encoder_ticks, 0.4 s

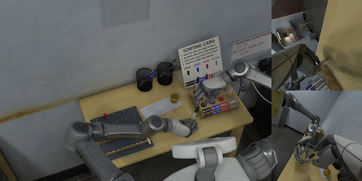R joints 43 84 -41 107 -40 59 120, 489 -236 157, -5 35 -93, 18 92 34, 23, tips 16 34 134, 27 79 138, 7 68 135, -11 43 71. L joints 82 37 -99 112 -29 0 17, 478 -179 52, 55 -76 -35, 83 50 24, 4, tips 17 -42 133, 24 -64 135, 6 -61 134, -11 -39 65. Torso joints 521. Base. Camera -451 394 1602, 60 -20 -77, -35 -94 -3
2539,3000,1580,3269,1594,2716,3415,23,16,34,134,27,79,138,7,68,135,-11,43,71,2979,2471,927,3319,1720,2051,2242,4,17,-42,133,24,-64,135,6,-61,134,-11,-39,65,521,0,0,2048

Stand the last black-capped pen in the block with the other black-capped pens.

2539,2985,1566,3289,1570,2686,3430,17,16,34,134,25,67,136,7,68,135,-11,43,71,2978,2471,926,3319,1720,2051,2242,0,16,-66,122,23,-53,130,6,-49,128,-11,-39,65,522,0,0,2048
